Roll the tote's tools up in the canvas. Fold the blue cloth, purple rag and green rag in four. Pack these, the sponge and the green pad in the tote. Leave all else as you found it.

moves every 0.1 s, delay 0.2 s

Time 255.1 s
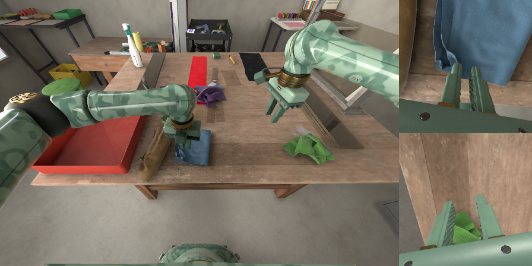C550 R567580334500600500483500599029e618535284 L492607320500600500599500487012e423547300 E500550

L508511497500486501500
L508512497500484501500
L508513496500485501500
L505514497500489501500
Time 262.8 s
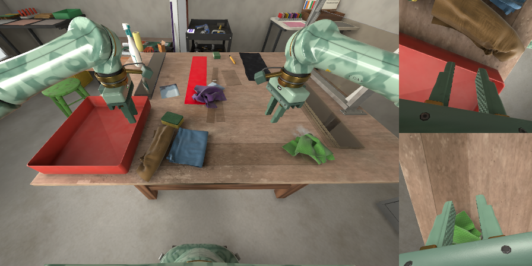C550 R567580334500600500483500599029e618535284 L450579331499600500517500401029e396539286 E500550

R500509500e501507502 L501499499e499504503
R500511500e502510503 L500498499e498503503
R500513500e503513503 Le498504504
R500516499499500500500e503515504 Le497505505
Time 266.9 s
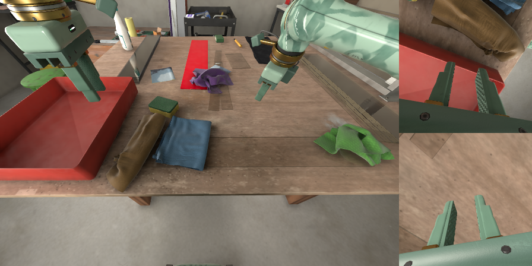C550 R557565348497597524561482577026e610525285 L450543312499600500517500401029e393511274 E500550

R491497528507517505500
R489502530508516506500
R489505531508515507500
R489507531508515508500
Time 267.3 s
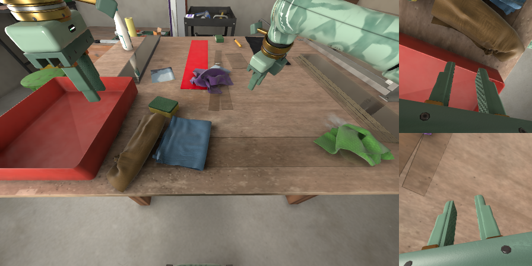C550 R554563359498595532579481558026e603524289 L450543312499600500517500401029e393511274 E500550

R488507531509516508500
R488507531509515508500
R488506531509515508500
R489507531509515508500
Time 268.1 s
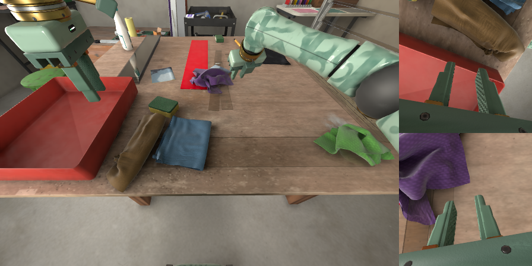C550 R544569386498585553599493515023e585531297 L450543312499600500517500401029e393511274 E500550

R499519512
R500511505
R500504501
hold
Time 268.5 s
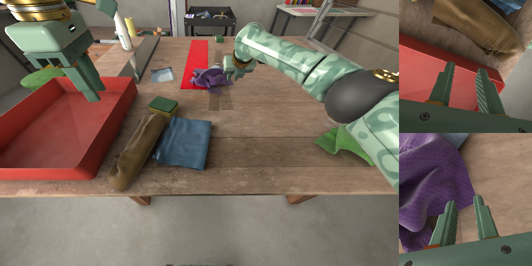C550 R543576394500582557600496506023e576535298 L450543312499600500517500401029e393511274 E500550

hold
R499501501
R499502502500500500503
R499504503501500500500
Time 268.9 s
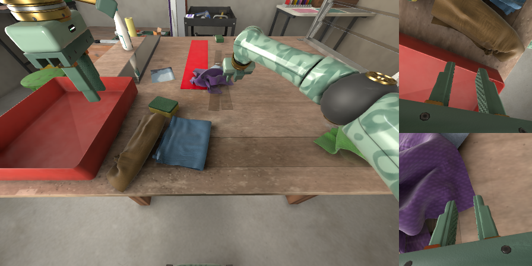C550 R543578394500582557600496506023e576536298 L450543312499600500517500401029e393511274 E500550

R499505504
R498506505
R498506505501500500500
R499505504
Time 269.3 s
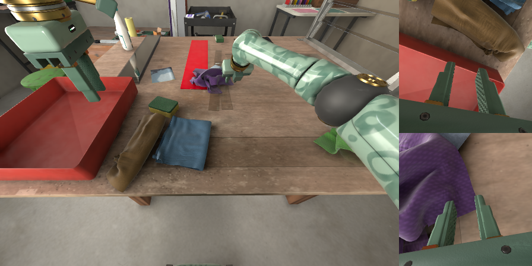C550 R542580396500582558600496506026e573537299 L450543312499600500517500401029e393511274 E500550

R499504503501500500503
hold
hold
R501504500
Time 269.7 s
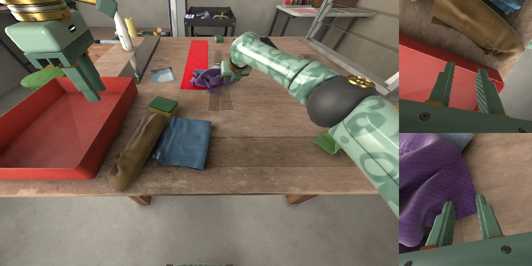C550 R542581398500581559600496506028e570538299 L450543312499600500517500401029e393511274 E500550

hold
hold
hold
hold
hold
R501503500
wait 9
R500502500500500500494
hold
R501502499500500500494
hold
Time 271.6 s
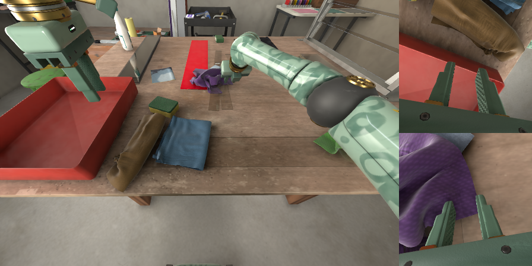C550 R542581398499581559600497506023e570538299 L450543312499600500517500401029e393511274 E500550

R501503499499500499494
hold
R501502500500500500497
R501503500500500500500 L500500500
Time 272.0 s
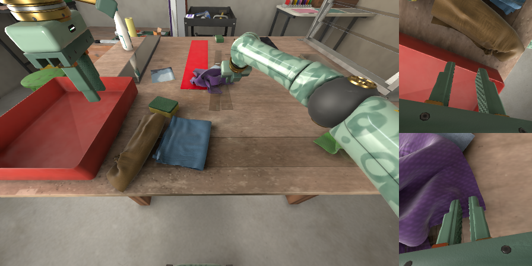C550 R542581398499581559600496506011e570538299 L450543312499600500517500401029e393511274 E500550

R502503500500500500497
R501503499
R500502499499500500508
R499500499
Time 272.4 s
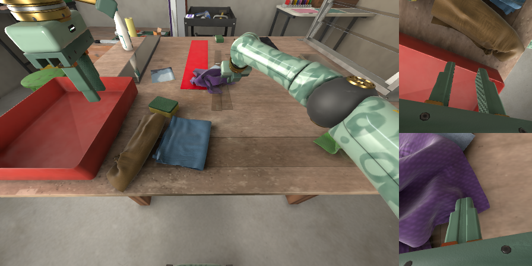C550 R542581398499581559600496506000e570538299 L450543312499600500517500401029e393511274 E500550

R498500499500500500495
hold
R501501500
R501501499
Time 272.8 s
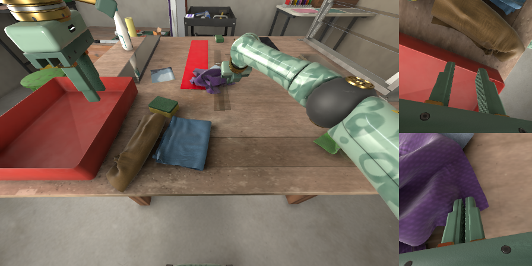C550 R542582398499581559600496506000e570538299 L450543312499600500517500401029e393511274 E500550

R500502499
R500503499
hold
hold
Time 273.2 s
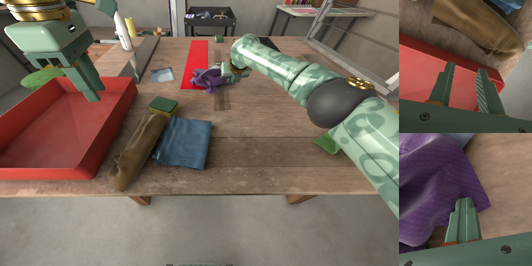C550 R542582398499580559600496506000e570539299 L450543312499600500517500401029e393511274 E500550

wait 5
R502502499
R503502497
R506501495
R508501494
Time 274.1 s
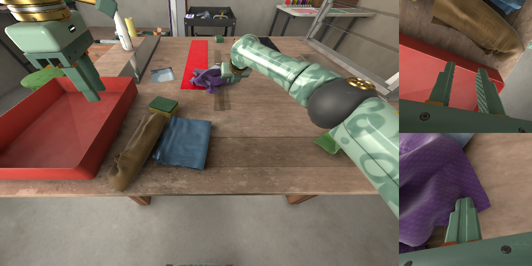C550 R542582398499580559600497506000e571539299 L450543312499600500517500401029e393511274 E500550

R509501493
R508501493
R508501493
R508501493
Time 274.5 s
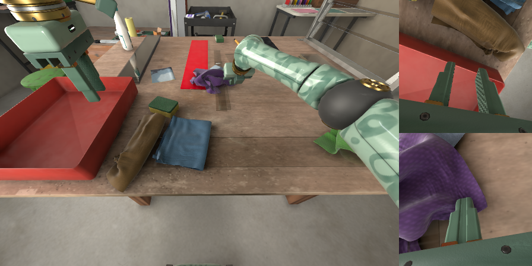C550 R545582396499580559600497506000e577539298 L450543312500600500517500401029e393511274 E500550

R508501493
R509501493
R509501493
R508501494
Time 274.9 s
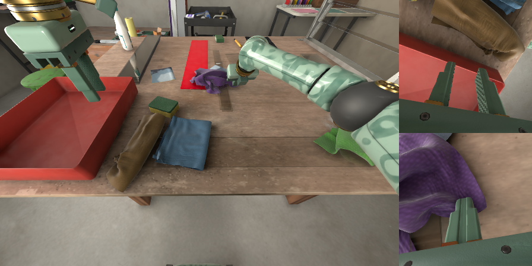C550 R547582393499580559600497506000e582539297 L450543312500600500517500401029e393511274 E500550

R507501495
R505502495
hold
hold
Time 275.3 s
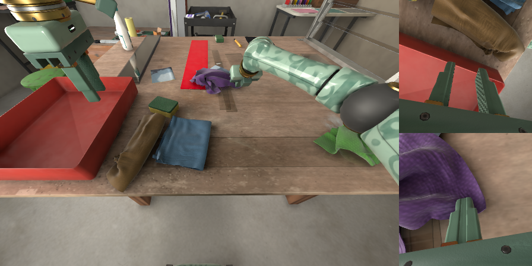C550 R550582391499580559600497506000e587539296 L450543312500600500517500401029e393511274 E500550

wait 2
R500499500500500500500
R501498500
R501496499499500500511
R501492499
R500489499500500500528
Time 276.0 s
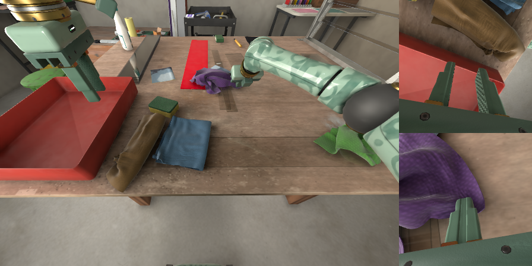C550 R551582391499581559600497506000e588539296 L450543312499600500517500401029e393511274 E500550

R500490499
R500492500
hold
hold
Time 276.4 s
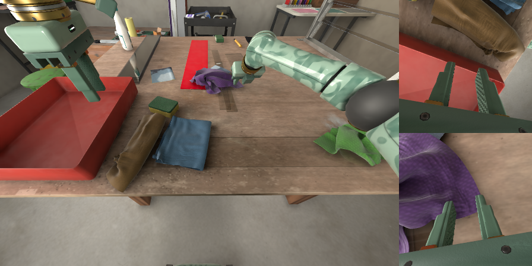C550 R551578391499581559600497506028e588538296 L450543312499600500517500401029e393511274 E500550

R500499499
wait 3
R501501500499499499500
R501502501499498498500
R501504502499497498500
